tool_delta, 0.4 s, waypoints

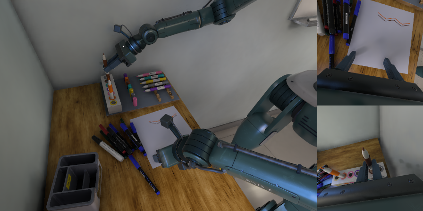R -192 393 611, -78 56 -27, -33 -1 94, 13. L 50 485 289, -22 86 46, 90 0 43, 80. Base. Camera 501, 2 70 72, 100 -4 0

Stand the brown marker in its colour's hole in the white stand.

R499499503500501501487 L496501505500499500500 B500500500
